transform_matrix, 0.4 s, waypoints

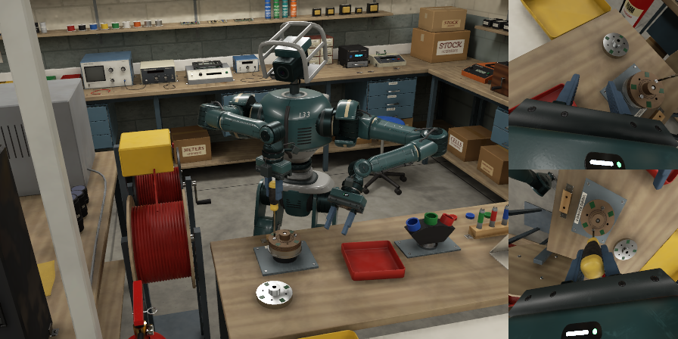R 488 49 253, 0 0 -100, 42 91 0, 29. L 487 250 159, 67 -23 -71, -32 -95 0, 50. Base. Camera 1789 441 962, -86 -30 -42, -32 95 -3
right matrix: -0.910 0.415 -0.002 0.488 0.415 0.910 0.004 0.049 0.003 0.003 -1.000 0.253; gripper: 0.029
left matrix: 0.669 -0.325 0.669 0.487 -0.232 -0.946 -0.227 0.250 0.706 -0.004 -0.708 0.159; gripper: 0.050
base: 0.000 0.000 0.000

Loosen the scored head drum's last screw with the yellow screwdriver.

right matrix: -0.666 0.746 -0.001 0.489 0.746 0.666 0.004 0.049 0.004 0.002 -1.000 0.244; gripper: 0.000
left matrix: 0.669 -0.325 0.669 0.488 -0.232 -0.946 -0.227 0.250 0.707 -0.003 -0.708 0.159
base: 0.000 0.000 0.001
